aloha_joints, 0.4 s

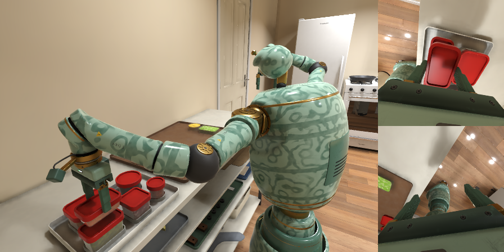R joints 165 66 -120 106 -115 141 -171, 412 -369 273, 1 0 -100, -42 -91 0, 110. L joints 108 113 -74 73 137 -141 -60, 191 741 126, 1 -1 -100, 96 29 0, 65. Torso joints 226. Base. Camera -325 814 484, 76 -57 -33, -61 -79 -5
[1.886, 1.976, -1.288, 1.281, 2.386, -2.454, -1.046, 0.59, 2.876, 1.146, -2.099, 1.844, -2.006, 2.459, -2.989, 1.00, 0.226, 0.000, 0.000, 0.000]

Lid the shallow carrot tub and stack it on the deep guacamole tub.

[1.893, 1.973, -1.286, 1.262, 2.367, -2.454, -1.067, 0.50, 2.876, 1.145, -2.099, 1.844, -2.006, 2.459, -2.989, 1.00, 0.226, 0.000, 0.000, 0.000]
